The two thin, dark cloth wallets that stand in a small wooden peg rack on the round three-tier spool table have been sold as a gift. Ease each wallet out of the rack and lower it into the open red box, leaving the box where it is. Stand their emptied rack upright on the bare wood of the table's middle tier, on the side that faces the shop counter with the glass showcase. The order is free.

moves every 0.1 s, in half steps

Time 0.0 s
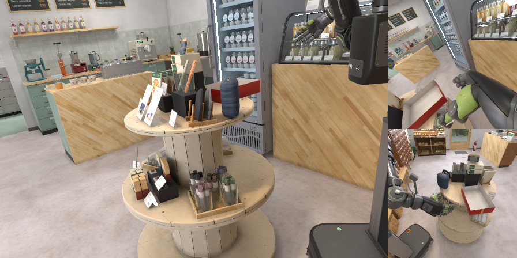C519 R628516592412546506521529593083t516498613i525600610m507602614r489602610l471598591e625464503

R500498498
R498498498
R496498498502498500500
R490500499506494497500
R484500500510490497500
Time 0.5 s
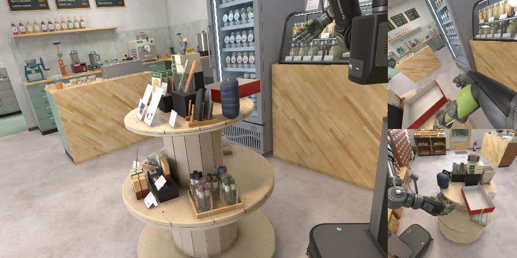C519 R627516592412547504519527594083t516498613i525600610m507602614r489602610l471598591e625464503

R476500503512486497500
R470500503515484494500
R464500504519480494500e495500513
R458500503523476493500e496500517
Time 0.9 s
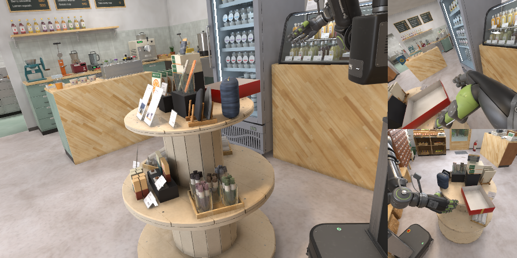C519 R621516593414550499508516598083t516498613i525600610m507602614r489602610l471598591e626463505

R452500503527474493500e498498518
R448500504532472494500e502496518
R442502503538470494500
R438502503542468493500
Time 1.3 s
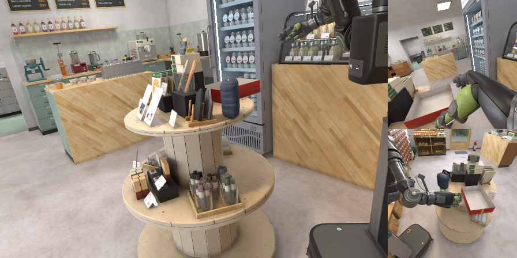C519 R611517594417555494488493599083t516498613i525600610m507602614r489602610l471598591e626463508

R432502502544470495500
R430500500548470497500e504496522
R425500496552472498500e506496521
R423498495556474500500e507496523
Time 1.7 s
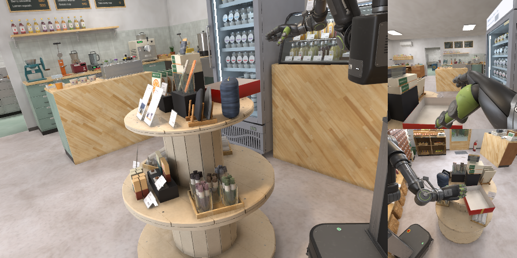C519 R596517595420559497468462587083t516498613i525600610m507602614r489602610l471598591e626462512

R423498495559478501500e505498524
R423496493561482501500e505498526
R422494491563486503500e505498526
R422490489563492505500e505498526
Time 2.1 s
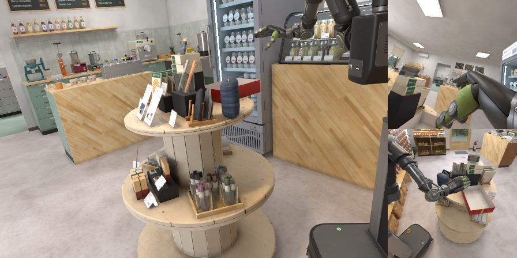C519 R581516594419557512460431560083t516498613i525600610m507602614r489602610l471598591e627462517

R424490488563498507500e505500526
R428486488561506507500e505500526
R432484486559512507500e507500525
R436482485557518506500e507500523
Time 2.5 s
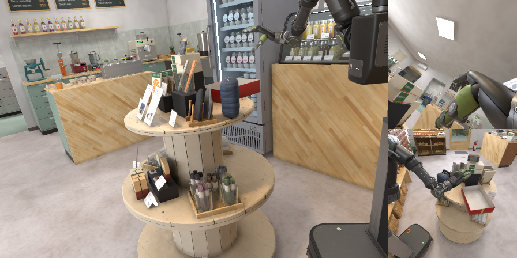C519 R567514593418543536466410528083t516498613i525600610m507602614r489602610l471598591e628462522

R442482484555524504500e507502523
R450480484550530500500e507502523
R456482483544534499500e507500523
R460484482538536496500e507502523
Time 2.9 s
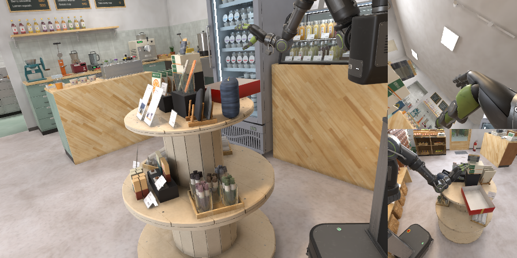C519 R557510591428526564469405505083t516498613i525600610m507602614r489602610l471598591e629462526

R464490480529540491500e507504525
R467496478521542488500e509504525
R469506471508542485500e507506529
R468520463494538481500e506508536
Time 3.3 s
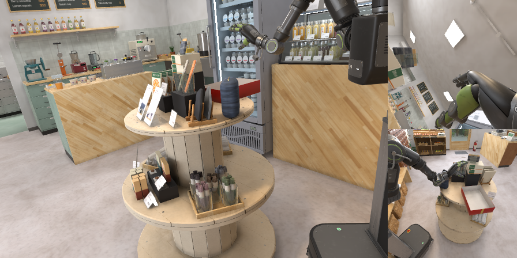C519 R551510587451524584462407504083t516498613i525600610m507602614r489602610l471598591e630463531

R467532455479530478500e507510542
R466542446465520478500e505514546
R465546438456512481500e505518546
R464542432448504484500e505520546
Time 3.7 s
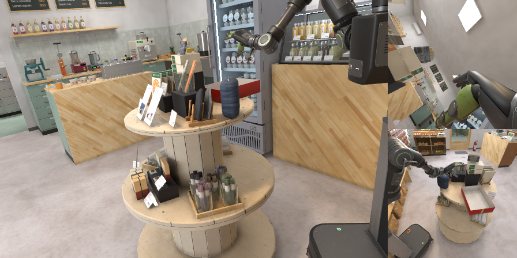C519 R544519576468550580452418532083t516498613i525600610m507602614r489602610l471598591e631466540

R468536427446498488500e507522543
R471526425447494490500e509522541
R475518424451492492500e508520537
R480508428455490493500e508520535
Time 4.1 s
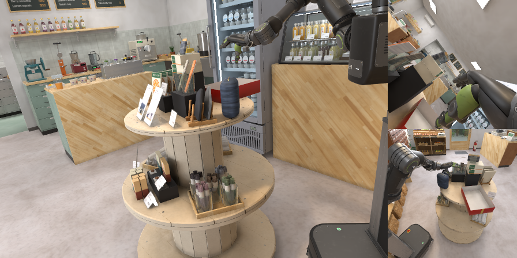C519 R538525562470577557446437556083t516498613i525600610m507602614r489602610l471598591e632470548

R484500431459488497500e508518531
R487492439464488498500e509518527
R490488449470490497500e509516523
R493488457473490497500e506514519
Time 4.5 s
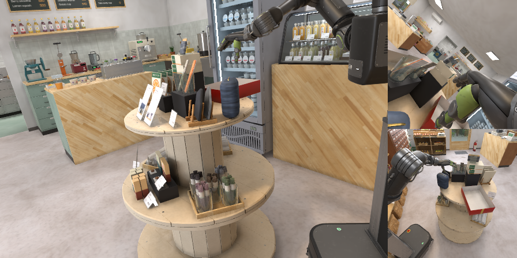C519 R536524550468588534440453565083t516498613i525600610m507602614r489602610l471598591e633473553

R496490464480492498500e506510515
R499490474486494500500e505508511
R500494484492496501500
R499494492496498500500
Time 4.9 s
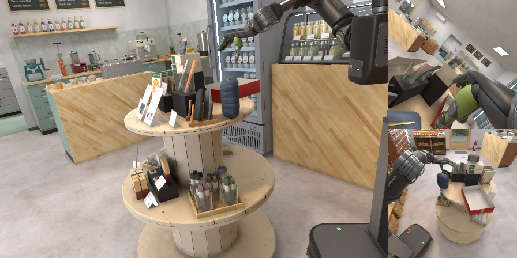C519 R535523545467591525438459567083t516498613i525600610m507602614r489602610l471598591e634475555

R500498496
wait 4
R502498498
R502498496
hold
R502498496
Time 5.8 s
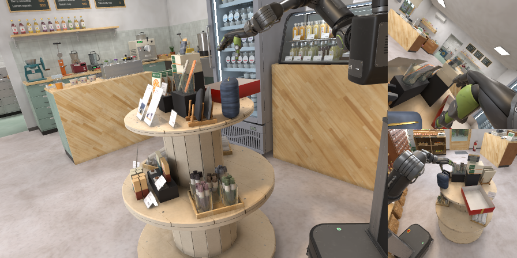C519 R535523545467591525437459567083t516498613i525600610m507602614r489602610l471598591e634475555

hold
hold
R495502491500492496500t500502500i500499500m500498500r500499501l500499501e497512512
R486504481499482494500t500507500i500494502m500493500r500493501l501495503e492522521
R479508476499474490500t500512500i500490503m500488500r500488501l501492504e492522521
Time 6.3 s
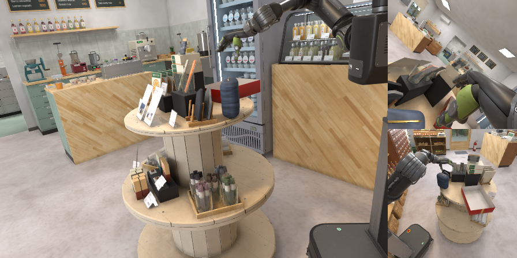C519 R534523543468592522431462562079t516502614i525597611m506598614r489597612l471595592e634477557

R477510474499470490500t500511500m500488500r500490500l501492504
R475512473499468488500t500511500i500491502m500488500r500492499l500492504
R477510472499468488500t500511500i500489502m500488500r500492499l500491503
R475510473499470488500t500510500i500488501m500488500r500489500l500491503
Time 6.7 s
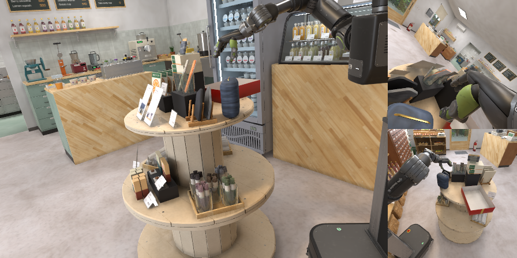C519 R529526538472595516418468548056t516514614i525587613m506585614r489586611l472586596e632479558

R477510472499470490500t500509500i500489501m500488500r500488500l501492502
R475512471499468490500t500509500i500490500m500488500r500488500l501492502
R475512473499468490500t500510500i500492500m500495500r500493500l501490502
R475512473499470488500t500510500i500492500m500495500r500495500
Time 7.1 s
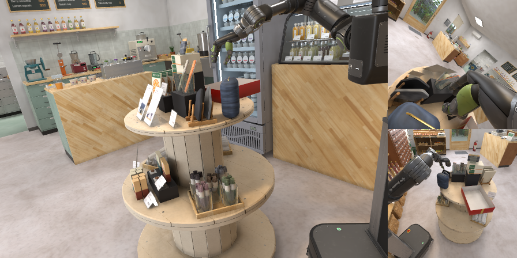C519 R524529533477597509407476527030t516526614i525573614m506571614r489572611l472574599e628481558

R477510472497470488500t501508498i500498500m500497499r500497500
R477510472497468488500t500501500i500501500m500498500l500501500
R477510472499468490500t500502499i500499500l500499500
R475510473499470490500t501514496i499492499m500496499r500499500
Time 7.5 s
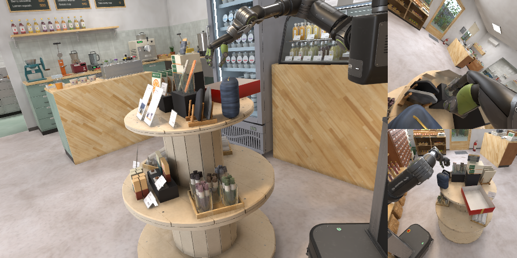C519 R519531527484599503402484507022t517531613i525570614m506569614r489570611l473571599e623484558

R475512471499470488500t500501500i500498500m500499500l500499500
R475512471499468488500t500506498i500496499m500498499
R477512472499468490500t499494502i500503500m500502500
R479508476499472492500
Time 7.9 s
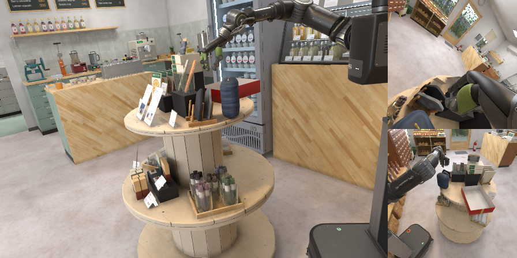C519 R514534522492600500401492486015t516535612i525566613m506568614r489569611l473571599e616488555

R484506482499480492500m500502501
R492504487500488496500
hold
hold
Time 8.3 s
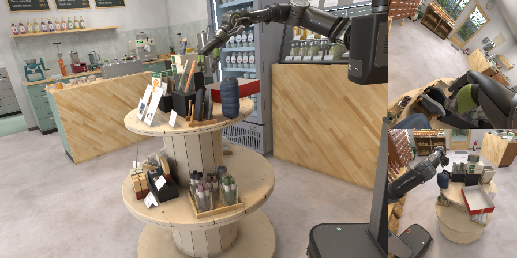C519 R512535520495600499402495479020t516532613i524569613m506569614r489569611l473571599e612490554

hold
hold
R494516501
R488536501500498500500
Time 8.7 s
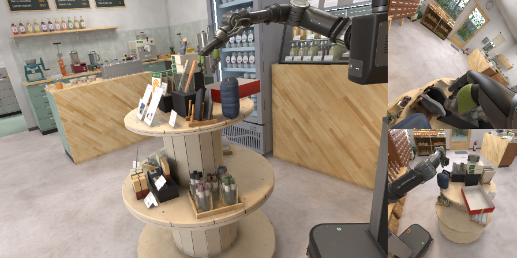C519 R512536520494600499402494479020t516532613i524569613m506569615r489569611l473571599e612491554

R488558503
R492566501
R498564498
R502556496
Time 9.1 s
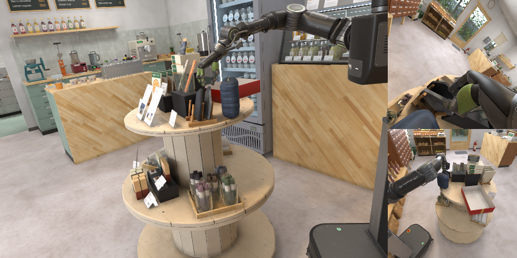C519 R510549521495600498403495478020t516532613i524569613m506569615r489569611l473571599e610495554

R504546498
R502536498
R502520500
R502508498
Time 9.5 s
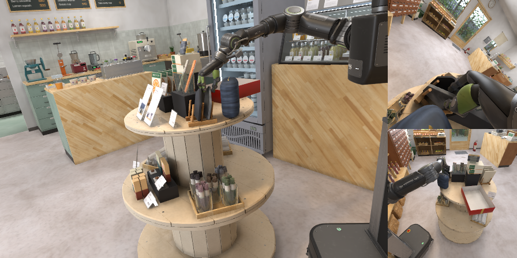C519 R510556521495600498403495478020t516532613i524569613m506569615r489569611l473571599e609497554

hold
Rt500499500
hold
Rt500504501i500501501m500494500r500495500l500498500
Rt500504501
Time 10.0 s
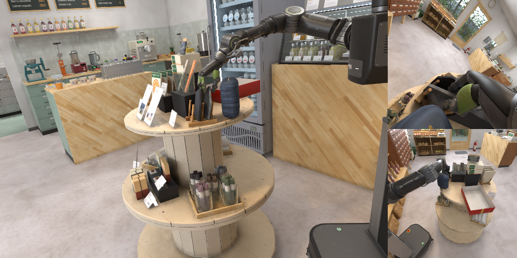C519 R510556521495600498403495478019t516533614i525570614m506567615r489567611l472570599e609497554

Rt500505500i501500500m500494500r500494500
Rt500508499i500495499m500494499r500494500
Rt500508499i500494499m500494499r500494500
Ri500494499m500494500r500494500l500502500
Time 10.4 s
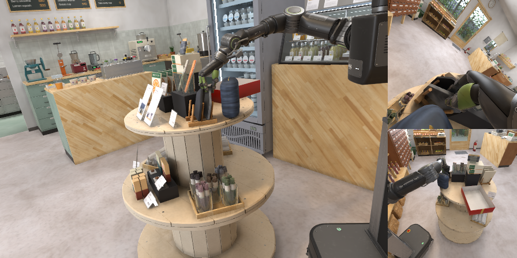C519 R510556521495600498403494478007t516538614i524562613m507561615r489560612l472569599e609497555

Rt501502500i500499500m500499500r500495500l500504500
Rt501509497i500497500m500498499r500498499
Rt502516494i500495499m500497498r500496499
Rt503520491i499492497m500495497
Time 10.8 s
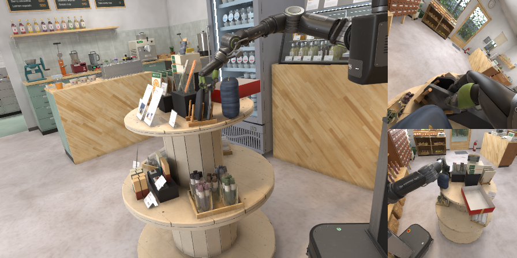C519 R510556521495600498403494478006t516540614i525563613m507561615r489559612l472573599e609497555

Rt502518492i499491497l500499500
Rm499494497r500495499
Rm499494498
Ri499491498l500501500
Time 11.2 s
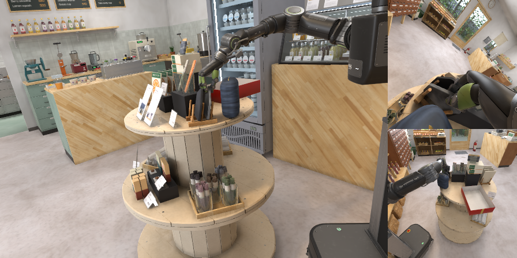C519 R510556521495600499403494478005t516540613i525562612m506561614r489558612l472572599e609497555

hold
hold
R506482497
R510460499
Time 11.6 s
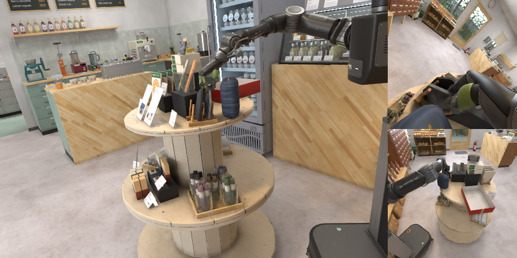C519 R510554521495600499403495478005t516539613i525561612m506560614r489558612l472573599e609497555

R512434499
R516420500
R518410502500502502500
R521404504500504504500
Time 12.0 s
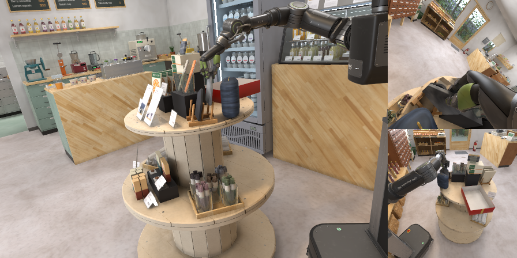C519 R513539522494600499402494479005t516539613i525561612m506560614r489558612l472573599e613493556

R521396510499510510500
R524390515498516518500e548462511
R528394531497524523500
R532406549499528522500
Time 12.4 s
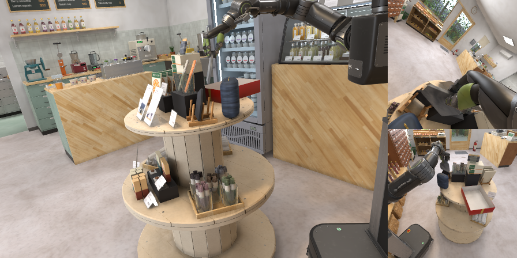C519 R517518527481598498402481491005t516539613i525561612m506560614r489558612l472573599e622486558

R533436575500532520500
R533466595502534516500
R530492607501536512500
R529502611501536510500
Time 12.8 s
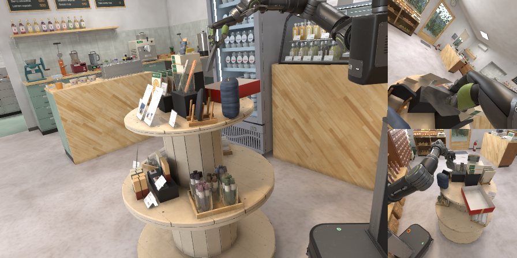C519 R523512546471596505406470514005t516539613i525561612m506560614r489558612l472573599e634487565

R529508609503536508500
R529512609503536506500e534540530
R527518610503536508500e527546529
R525526612503536508500e525552527
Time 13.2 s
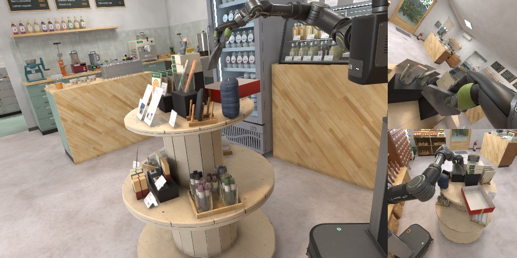C519 R528515566468594512412466533005t516539613i525561612m506560614r489558612l472573599e641494571

R522536608505534506500e521552524
R520546604505532506500
R518554603507530505500
R516558601507530505500
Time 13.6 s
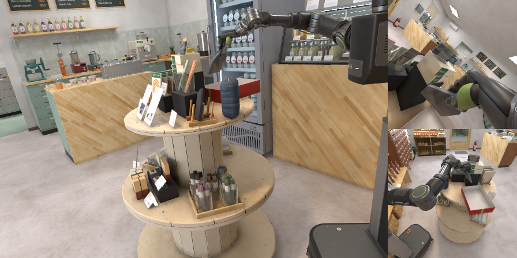C519 R532525590468592523424461552005t516539613i525561612m506560614r489558612l472573599e644503575

R515558599505528506500
R513558597505528506500
R513562597505528506500
R512562591507526505500
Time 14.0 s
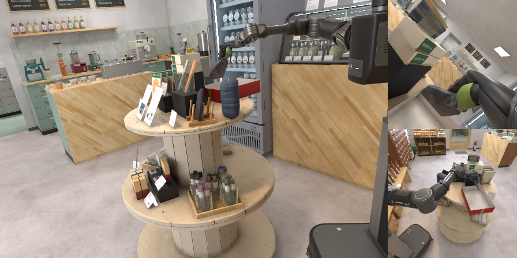C519 R535537610470590531437457565005t516539613i525561612m506560614r489558612l472573599e645507576

R510564571507522505500
R505568546509516507500
R500568520511508509500
R498566504511502509500
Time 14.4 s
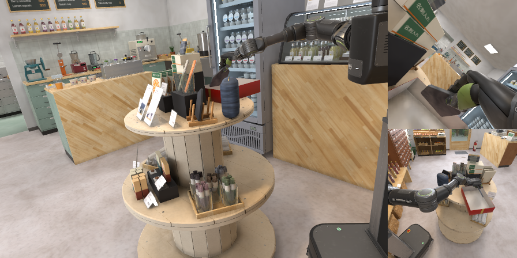C519 R536551619469587539446450567005t516539613i525561612m506560614r489558612l472573599e642509575

R498562496509500509500
R497560494509500509500
R498556496509500507500
R498550496509500507500
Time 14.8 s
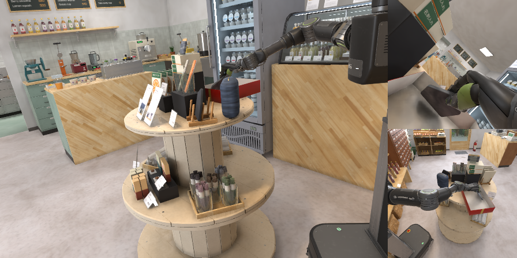C519 R535561619465583544448444564005t516539613i525561612m506560614r489558612l472573599e639511575

R498532496
R500514496t502517494m500496499r500495498l500499500
hold
hold
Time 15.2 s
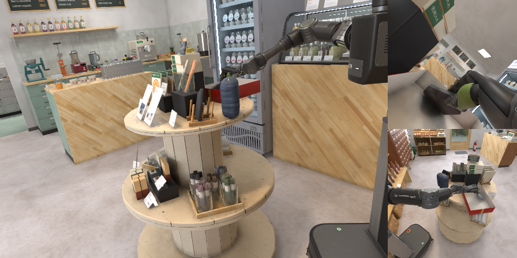C519 R534566619463581546449441563005t516539614i525561612m506560615r489557612l472572599e636511575

Rt502518493i499493498m500496498l500501500
R502504498t501512496i500495499m500498499r500497499
R502514498496500496500t500503499i500499500m500499500r500499500l500499500
R502526496491500491500t500499500i500501500m500501500r500501500l500499500
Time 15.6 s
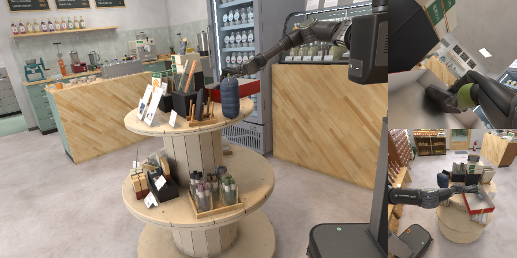C519 R535567619464582544448443564007t516537614i525561612m507561615r489558612l472572599e636511575

R502528496487500489500t500499500i500502500m500501500r500501500l500501500
R502526496483500488500t500500499i500503501m500502500r500502500l500503500
R502524498480500486500t500501499i500504501m500503500r500502500l500504500
R500522498480500484500t500498498i500509501m500508499r500508499l500506499
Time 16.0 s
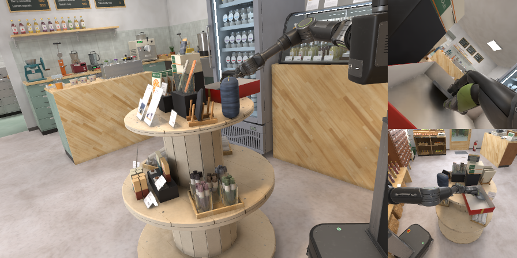C519 R535573618472590535444455570016t516531614i525564613m507564615r489561612l472575599e634510574

R498524496480500482500t500493498i500514501m499513499r500516499l500511498
R498528498478500482500t501490498i500514501m499513499r499519498
R498528500478500482500t501490498i500514500m500511500r500513499
R500522498480500484500t500495500i500505500m500504501r500504500
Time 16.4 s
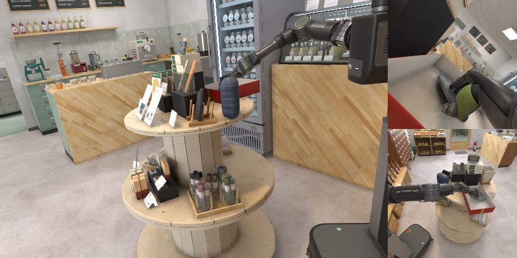C519 R535579618483596521440473575040t517522612i524579614m506578614r489579610l472583597e628509572

R505510489t500500501i500499500m500500501l499502500
R514500480496500496500t500505500i500501500m500500501r500497501l500496501
R519490474t501512498i500498500m500498499r500499500l500494502
R519480474t501518496i500495500m500496499r500499500
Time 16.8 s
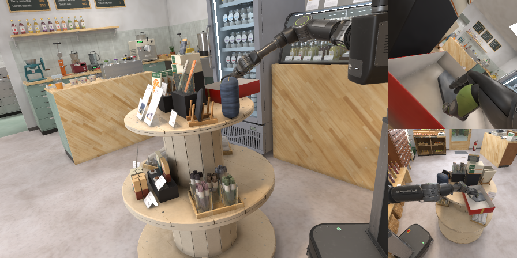C519 R537579614486597518439477576033t517528612i524578614m506577614r489577611l472580598e629508572

R514462480t500499501i500498500m500499500l499500500
R508444485500498500500t500497501i500501500m500499500l500499500
R500422484502494502500t499490502i500501500m500501500e537498510
R496408478507490505500e541498509
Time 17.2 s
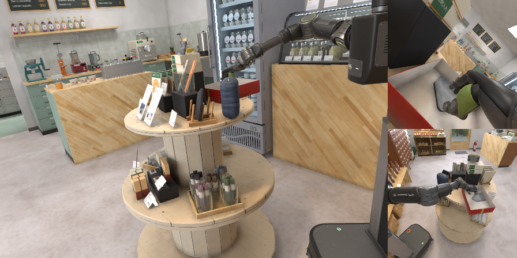C519 R538570612485597518438477575032t517528613i525577614m506576614r489576611l472576599e636506574

R493394475509486507500
R490390469509484507500
R487392457507480507500
R483404442505478506500
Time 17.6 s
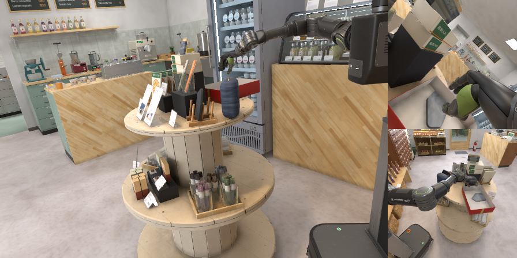C519 R536547605477595521430469565036t516524613i524576614m506576614r489576611l473575599e643505575

R481424422504472502500
R479446404502470500500
R476466392500468498500
R475480388498468498500
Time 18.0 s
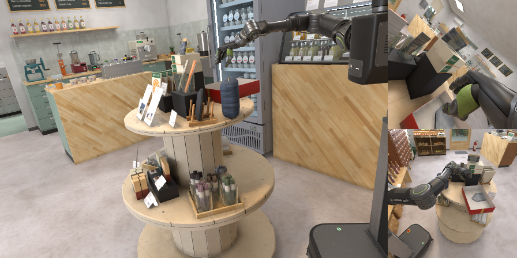C519 R532537589473595518420468551036t516524613i524576614m506576614r489576611l473575599e644502574

R475486386498466496500
R477486388498466496500
R477486388498466496500
R477486386498468496500e470476483
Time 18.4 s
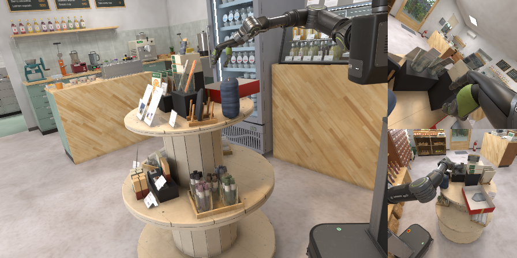C519 R526535564473596510409471529036t516524613i524576614m506576614r489576611l473575599e640497572

R475486386498468496500
R473488386498466496500
R469494389498466496500
R462502392500466498500
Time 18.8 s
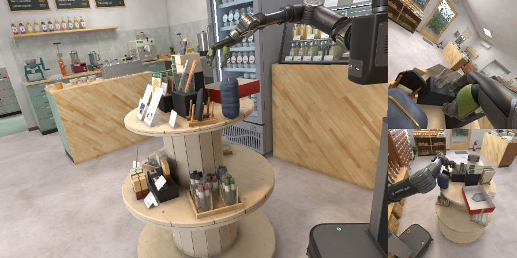C519 R520533541474597503404474508036t516524613i524576614m506576614r489576611l473575599e632491567

R454514397500468498500
R447522401500468498500
R444530412498472498500
R447530423498474500500
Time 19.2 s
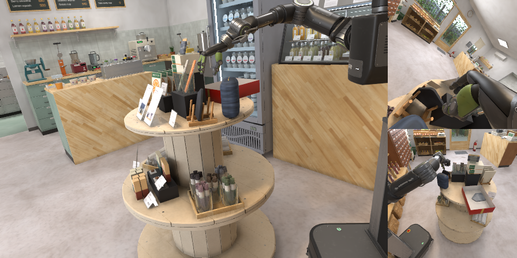C519 R510538523476597497404476488036t516524613i524576614m506576614r489576611l473575599e618490559

R457526442498480500500
R471516461500486502500
R486506481
R497500494
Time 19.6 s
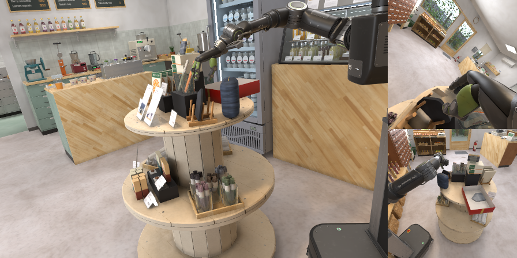C519 R504541516477597495405476480036t516524613i524576614m506576614r489576611l473575599e611493554

hold
hold
R500510498500504500500i500501500r500499500l500498500
R498526498500508500500t500504500i500497500m500496500r500495500
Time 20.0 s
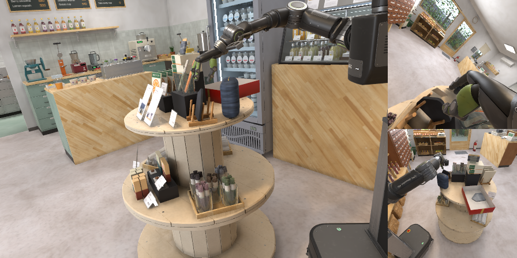C519 R504543516476597495405476482036t516524613i524576614m506576614r489576611l473572599e611493554

R494542497
R492550497500504500500m500496500r500496500l499501500
R490550497t500503501i500496500m500497501
R492542497t500503500i500499500m501500500
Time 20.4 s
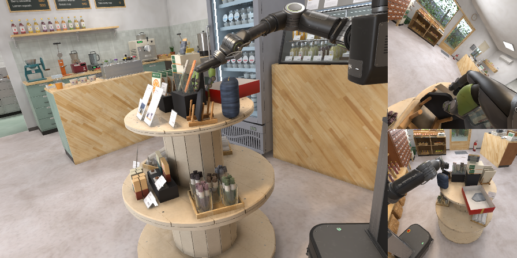C519 R503551516476597496404476484028t516528613i524573614m506572614r489571611l473570599e608495552

R494534497t500500501i500499500m500499500
R495526494t500504499i500498500m500498500
R498516496t500501500i500499500m500499500
Rt500501500
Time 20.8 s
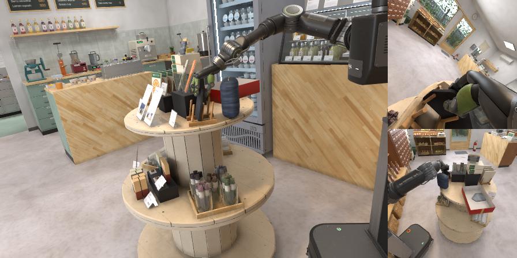C519 R501557516476597496404476484024t516531613i524571614m506570614r489571611l472570599e606497550

Rt500499500
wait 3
Rt500502500i500497500m500497500r500497500l500497500
Rt500504500i500495499m500495500r500495500l500495500
Rt500504500r500495500l500495500
